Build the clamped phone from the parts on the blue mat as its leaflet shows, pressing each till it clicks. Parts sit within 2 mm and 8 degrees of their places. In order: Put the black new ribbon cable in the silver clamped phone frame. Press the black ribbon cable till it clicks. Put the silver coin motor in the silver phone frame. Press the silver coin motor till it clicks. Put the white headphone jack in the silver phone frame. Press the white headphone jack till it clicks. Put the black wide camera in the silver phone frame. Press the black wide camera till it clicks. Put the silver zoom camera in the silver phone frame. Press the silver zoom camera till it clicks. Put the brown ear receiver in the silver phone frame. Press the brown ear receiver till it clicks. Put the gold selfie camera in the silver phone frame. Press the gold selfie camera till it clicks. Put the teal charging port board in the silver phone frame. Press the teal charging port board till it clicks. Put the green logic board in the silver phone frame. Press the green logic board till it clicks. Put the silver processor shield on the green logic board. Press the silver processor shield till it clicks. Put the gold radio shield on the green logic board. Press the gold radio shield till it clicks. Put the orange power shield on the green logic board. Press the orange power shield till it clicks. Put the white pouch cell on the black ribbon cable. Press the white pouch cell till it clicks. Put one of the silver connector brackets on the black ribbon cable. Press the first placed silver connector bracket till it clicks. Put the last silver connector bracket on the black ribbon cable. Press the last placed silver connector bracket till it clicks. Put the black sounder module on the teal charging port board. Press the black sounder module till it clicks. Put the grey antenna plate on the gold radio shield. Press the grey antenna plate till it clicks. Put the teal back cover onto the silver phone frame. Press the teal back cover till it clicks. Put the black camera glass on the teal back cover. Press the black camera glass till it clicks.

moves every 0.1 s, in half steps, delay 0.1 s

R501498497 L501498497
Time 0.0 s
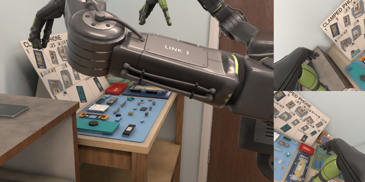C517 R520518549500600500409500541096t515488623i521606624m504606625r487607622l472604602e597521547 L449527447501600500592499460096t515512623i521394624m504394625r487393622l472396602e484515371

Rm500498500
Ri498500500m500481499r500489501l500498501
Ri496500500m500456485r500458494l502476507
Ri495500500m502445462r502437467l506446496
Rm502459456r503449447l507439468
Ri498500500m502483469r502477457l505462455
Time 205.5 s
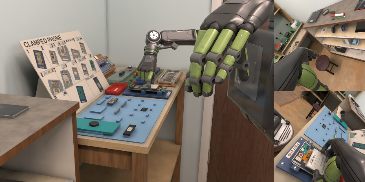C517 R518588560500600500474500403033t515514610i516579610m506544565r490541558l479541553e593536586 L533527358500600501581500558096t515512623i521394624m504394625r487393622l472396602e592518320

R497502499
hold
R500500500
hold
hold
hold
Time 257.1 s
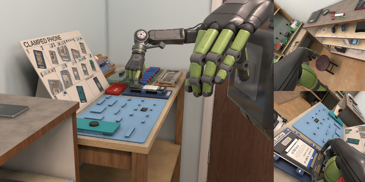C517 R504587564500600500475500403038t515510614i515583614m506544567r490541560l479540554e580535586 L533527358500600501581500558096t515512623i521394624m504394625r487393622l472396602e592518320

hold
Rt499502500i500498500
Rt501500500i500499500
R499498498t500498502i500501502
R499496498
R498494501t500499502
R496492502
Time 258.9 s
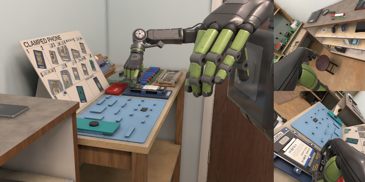C517 R503587564500600500475500403033t515513611i515579610m506543574r490540566l479539560e578535585 L532527358500600501581500558096t515512623i521394624m504394625r487393622l472396602e592518320

R500502500t500502500i500498499l500500499
R499506498t500505499i500495498m500500498r500500498l500500498
R499510498t500501499i500498499m500500499r499500500l500500499
R500512500t501504498i501496499m500500498r500500499l500500499
R502516499t501500500i500502501m500500501r500500501l500500501
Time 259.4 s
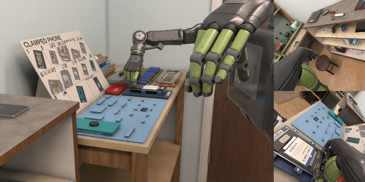C517 R503589564500600500475500403026t515518607i516574607m506543573r490540565l479539558e578535585 L533527358500600501581500558096t515512623i521394624m504394625r487393622l472396602e592518320

R501520497499500498500
R501520497t501499500i499504501
hold
R499516498i499504502
R499508498t502498500i499504502
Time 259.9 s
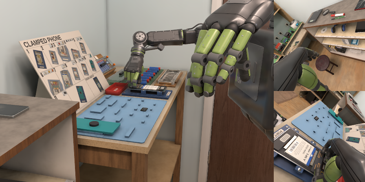C517 R503589564499600500475500403025t515519606i517574606m506543574r490540566l479539559e578536585 L533527358500600501581500558096t515512623i521394624m504394625r487393622l472396602e592518320

R501500497t502498501i499505503
R501490497t502497501
R499486498
Rt499500500i500501500
Ri500498499
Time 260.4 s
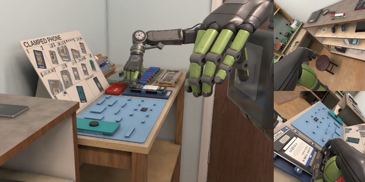C517 R503588564500600500475500403030t517516607i516579609m506543574r490540566l479539559e578535585 L532527358500600501581500558096t515512623i521394624m504394625r487393622l472396602e592518320

hold
Rt500501500
R498488496500502500500t501505499i501496499
R498470490500504500500
R490464465500512500500t501505500i501495500
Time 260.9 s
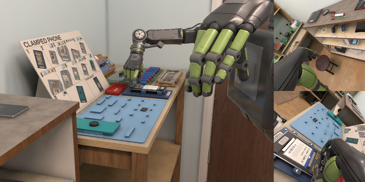C517 R502586563500600500474500403025t517519606i516575608m506543574r490540566l479539559e578535585 L532527358500600500581500558096t515512623i521394624m504394625r487393622l472396602e592518320

R477472431500524500500t499501500i500497499
R465482404500536500500t500510498i501489496m500500498r500501498l500500498
R459492385500548500500t499500500i500496499m500500499r500501500l501500500
R460498380500556500500t501510497i502489497m500500498r500500498l500500499e474492496 Le498500501
R462498386500558500500t500496501i499505502m500500502r500500501l500500501e464488492
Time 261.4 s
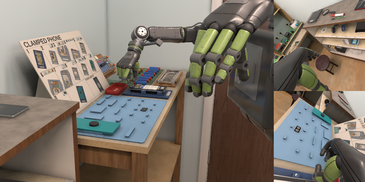C517 R495581541501600500445500416014t516526606i518566606m506543573r490541565l479539559e576535585 L532527358500600500581500558096t515512623i521394624m504394625r487393622l472396602e592518320

R463498394500558500500m500500502
R468500399500558500500t500494502
R466498401500558500500
R464498400500560500500
R462500395501564502500
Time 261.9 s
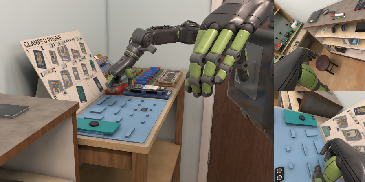C517 R485581513501600501410501456019t517523606i517571607m506543574r490541566l478539559e560532580 L532527358500600500581500558096t515512623i521394624m504394625r487393622l472396602e591518320

R458500387499566503500
R458498381499566503500
R459498383500560500500
R462498390500550500500
R468504405501540502500
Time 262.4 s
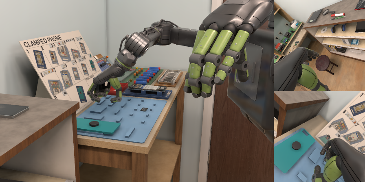C517 R474581481501600500401501512019t517523607i517571607m506543574r490541566l478539559e528530554 L532527357500600501581500558096t515512623i521394624m504394625r487393622l472396602e591518320

R474514424501530502500
R483522451498520501500
R492526477498510501500
R499522494
hold
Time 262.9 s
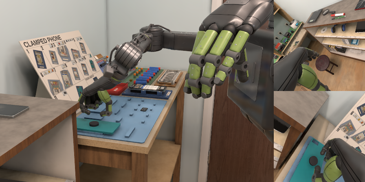C517 R468586466500600500405500532019t517523607i517571607m506543574r490541566l478539559e516532532 L532527357500600501581500558096t515512623i521394624m504394625r487393622l472396602e591518320

hold
hold
hold
R501498502
R502498504
hold
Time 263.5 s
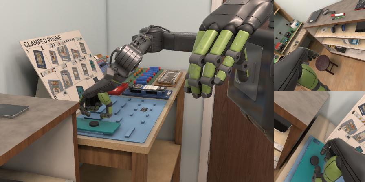C517 R469587466500600500405500532019t517523607i517571607m506543574r490541566l478539559e516533531 L532527357500600501581500558096t515512623i521394624m504394625r487393622l472396602e591518320

R503498503
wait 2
R496506500
R493514499
R494518496e496504491
R497516497
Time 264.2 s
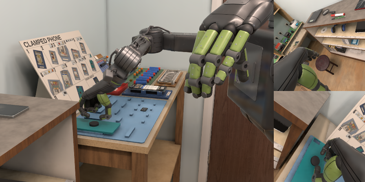C517 R468589466500600500405500532019t517523607i517571607m506543574r490541566l478539559e515534531 L532527357500600501581500558096t515512623i521394624m504394625r487393622l472396602e591518320

R498510501
R501508502
hold
hold
hold
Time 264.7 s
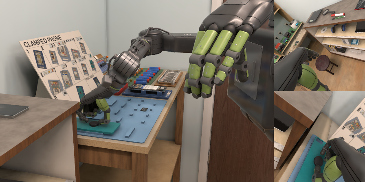C517 R467592465500600500405500532019t517523607i517571607m506543574r490541566l478539559e515535530 L532527357500600501581500558096t515512623i521394624m504394625r487393622l472396602e591518320

Rt501505500i501496501
hold
R502500504500502500500i500495500
Ri500495500
Rt500501500i500495500
Rt499499499i500498499m500500499
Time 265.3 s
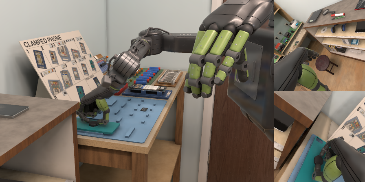C517 R467592466500600500406500533013t518527607i517566608m506543574r490541566l478539559e515535530 L532527357500600501581500558096t515512623i521394624m504394625r487393622l472396602e591518320

Rt500502498i501497498m500500497r500500497l500500498
Rl501500497
Rt500504499i501496499m500500497r500500497
Rm500500497r500500497l501501498
Rm500500497l500500498
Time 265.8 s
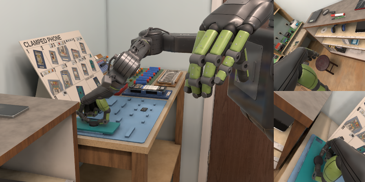C517 R467592466500600500406500533013t518527606i518566608m506543571r490541563l479539556e515535530 L532527357500600501581500558096t515512623i521394624m504394625r487393622l472396602e591518320

Rm500500497r500500497l500500498
Rm500500497r500500497l500500498
hold
R501488502m500500497r499501498l500501498
R501470502
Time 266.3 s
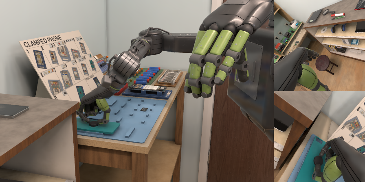C517 R467592466500600500406500533013t518527607i518566608m506544566r490540559l479540553e515535530 L532527357500600501581500558096t515512623i521394624m504394625r487393622l472396602e591518320

R509454516
R522446541
R536454569e529472568
R548476597e546482591
R555492609
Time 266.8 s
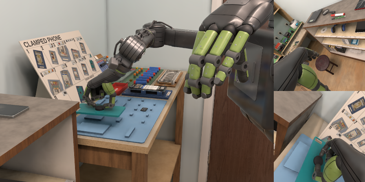C517 R473581476500600500406500533013t517527607i518566608m506544565r490541558l478541552e519530539 L532527357500600501581499558096t515512623i521394624m504394625r487393622l472396602e591518320

R557498613500498500500
R559500612
R559500612
R556498611e608504591
R556498611e620504582
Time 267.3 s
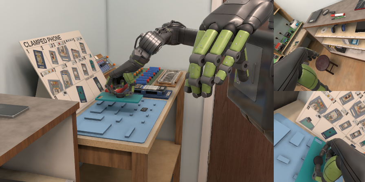C517 R488581507499600500405499532013t517527607i518566608m506544565r490541558l478541552e540531567 L532527358500600501581500558096t515512623i521394624m504394625r487393622l472396602e591518320

R556500611e629508569
R556500611e640510558
R556498611499498498500
R555498609
R551500604
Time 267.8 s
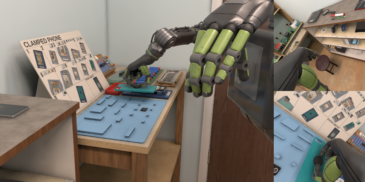C517 R503581537500600500405500531013t517527607i518566608m506544565r490541558l478541552e576534585 L532527358500600501581500558096t515512623i521394624m504394625r487393622l472396602e591518320

R545500596
R539504581
R531512563
R519518544
R509522522
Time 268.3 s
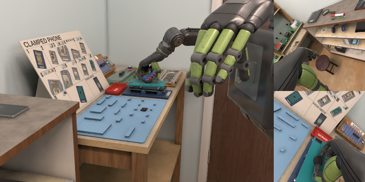C517 R515583559500600500405500531013t517527607i518566608m506544565r490541558l478541552e606537585 L533527358500600501581500558096t515512623i521394624m504394625r487393622l472396602e591518320

R503518507
R499508503
hold
hold
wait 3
R497500497
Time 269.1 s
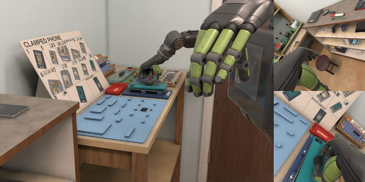C517 R516586562500600500405500531013t517527607i518566608m506544565r490541558l478541552e609537584 L533527358500600501581500558096t515512623i521394624m504394625r487393622l472396602e591518320

R494500496
hold
hold
hold
R501502502500504500500
R501506502500508500500
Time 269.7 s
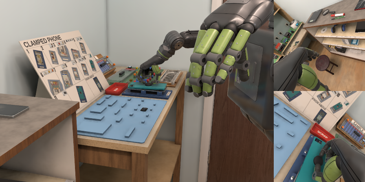C517 R515586561500600500405500531013t517527607i518566608m506544565r490541558l478541552e608537585 L533527358500600501581500558096t515512623i521394624m504394625r487393622l472396602e591518320

R500506500
R499504498
hold
R500502500
hold
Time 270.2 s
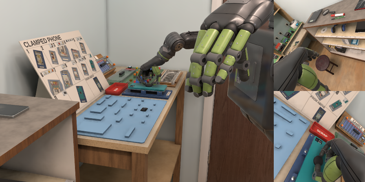C517 R515587561500600500406500534013t517527607i518566608m506544565r490541558l478541552e608537585 L533527358500600501581500558096t515512623i521394624m504394625r487393622l472396602e591518320

R498500501500500500500
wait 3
Rt501503499i500496499m500501500r500501500
Rt500501500i500499500
Rt500499500i500501500m500499500r500499500
Rt499497500i500503500m500499500r500499500
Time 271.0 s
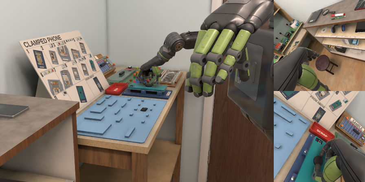C517 R515587562500600500406500534013t518527607i518566608m506544564r490542558l478541552e608537585 L533527358500600501581500558096t515512623i521394624m504394625r487393622l472396602e591518320

hold
Ri500503500m500500502r500500502l500500502
Rm500500506l501498503
R499496498i499501500m500500506r500501504l500499505
R499494498m500500506r500500504
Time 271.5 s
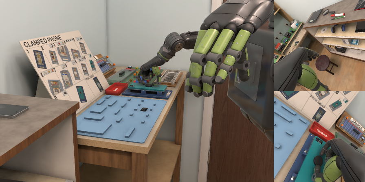C517 R515587562500600500406500534017t517524607i518569608m506543567r490541559l478540554e608537585 L533527358500600501581500558096t515512623i521394624m504394625r487393622l472396602e591518320

R498494501t500501499m500500504l500500503
R498496501r500500502
R498498501r500500502l501500502
Rm500501501r500500502
hold
Rr500499501
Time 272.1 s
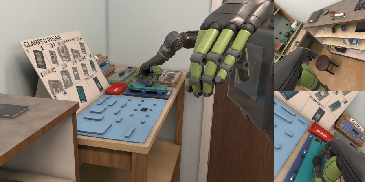C517 R515586562500600500406500534017t517525606i517569608m506543574r490541565l479539559e608537585 L533527358500600501581500558096t515512623i521394624m504394625r487393622l472396602e591518320

Rt500499500i500501499
hold
Ri500501500
hold
R499498498500498500500
hold
hold
R497500499
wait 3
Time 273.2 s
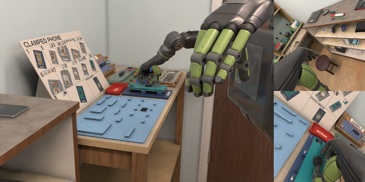C517 R515586561500600500406500534018t517524606i517571608m506544574r490540566l479539559e608537585 L533527358500600501581500558096t515512623i521394624m504394625r487393622l472396602e591518320

R497502499
R497504499
R498504501
R498504501
hold
hold
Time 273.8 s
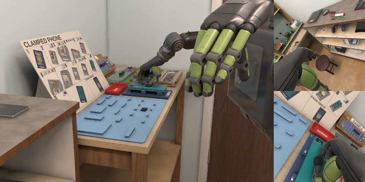C517 R515587562500600500406500534018t517524606i517571608m506544574r490540566l479539559e608537585 L533527358500600501581500558096t515512623i521394624m504394625r487393622l472396602e591518320

hold
Rt501505500i501495500
hold
Ri500495500
Rt499498500i500495500
Rt500498500i500499500
Rt500501499i501497499m500500498r500500499l500500499
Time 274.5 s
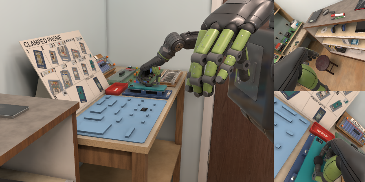C517 R515587562500600500406500534014t517525607i517565608m506544574r490540566l479539559e608537585 L533527358500600501581500558096t515512623i521394624m504394625r487393622l472396602e591518320

Rt500503499i500498498m500500497r500500497l500500497
Ri500498499m500500497
Ri500497499m500500497r500500497
Rm500500497r500501498l500501498
Rr500501498
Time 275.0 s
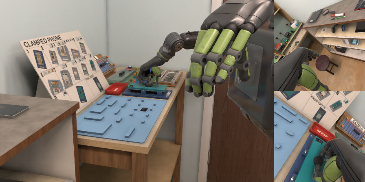C517 R515587561500600500406500534013t517526607i517565608m506544571r490540563l479539557e608537585 L533527358500600501581500558096t515512623i521394624m504394625r487393622l472396602e591518320

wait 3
R497498499
hold
hold
R497498499500496500500
hold
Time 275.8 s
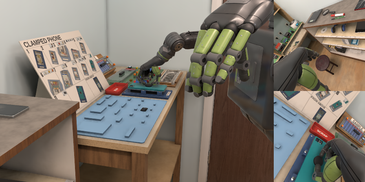C517 R515587561500600500406500533013t517526607i517565608m506544569r490541561l478540555e608537585 L533527358500600501581500558096t515512623i521394624m504394625r487393622l472396602e591518320

R498500501500498500500
hold
hold
R497500499t500501499
Ri500499500
Rt500499500i500501500
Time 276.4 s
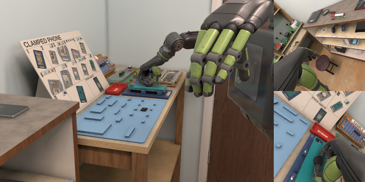C517 R515587562500600500405500532013t517526607i517565608m506544569r490541561l478540555e608537584 L533527358500600501581500558096t515512623i521394624m504394625r487393622l472396602e591518320

Rt500497500i500503500
hold
Rt500499500i500503500m500500502r500500502l500500501
Rm500500504l501499502
R500498500m500500504l501499503
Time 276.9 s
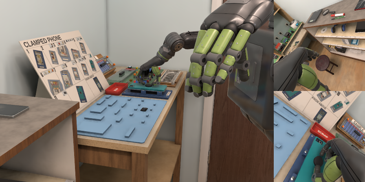C517 R515587561500600500405500532017t517524607i517568608m506544569r490541561l478540555e608537585 L533527358500600501581500558096t515512623i521394624m504394625r487393622l472396602e591518320

R500494500m500500503r500500502
Rm500500502r500500502l500500502
R498496501r500500502
Rr500500502l500500501
R500498500
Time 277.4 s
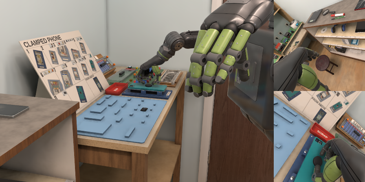C517 R515586562500600500405500532017t517524607i517569608m506544574r490541565l479539559e608537584 L533527358500600501581500558096t515512623i521394624m504394625r487393622l472396602e591518320

R500498500
hold
Rt500505500i500495500
hold
Ri500495500
Rt500502500
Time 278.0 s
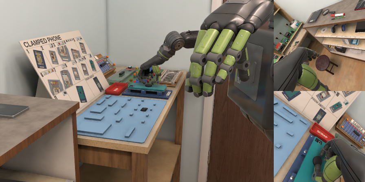C517 R515586562500600500405500532012t517528607i517566608m506544574r490541566l479539559e609537584 L533527358500600501581500558096t515512623i521394624m504394625r487393622l472396602e591518320

Rt500502500
Rt500499499i500499499
Rt500500498i500497498m500500499r500500499
Rt500501500i500499500m500500501r500499500
Rt500502499i500498499m499500500
R498502501t501505499i501496499m500500497r500500497l500500498
R498504501t500500501i500501500m500500501r500501500l501500500
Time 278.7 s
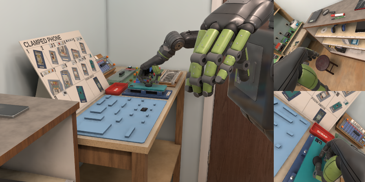C517 R515586562500600500405500532007t517531606i518562607m506544574r490540566l479539559e609537584 L533527358500600501581500558096t515512623i521394624m504394625r487393622l472396602e591518320

R500512500t500499501m500500501r500500501l500500501
R499518498e502508499
R499524498
R500530500i499502502
R500530500i499502503
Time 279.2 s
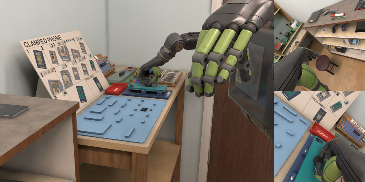C517 R515588562498600500405498532006t517532604i518562605m506544574r490540566l478539560e609538584 L533527357500600501581500558096t515512623i521394624m504394625r487393622l472396602e591518320

Rt501500502i500501502
R498516501t501503501i500498501m500500498r500501498l501500498
R498504501t501506500i501495500m500500497r500500497
R498492501m500500497l501500497
R500482500m500500497r500500497
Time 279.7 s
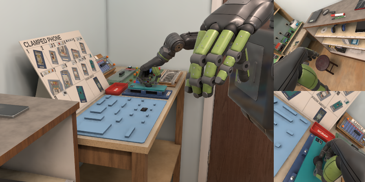C517 R515588562500600500405500532001t518536604i519559605m506544572r490540564l479539558e608538584 L532527358500600501581500558096t515512623i521394624m504394625r487393622l472396602e591518320

R501482497t500494502i499505502m500500502r500500502l500500502
Rm500500502r500500502l500500502
hold
Rm500500502r500500501l500500501
hold
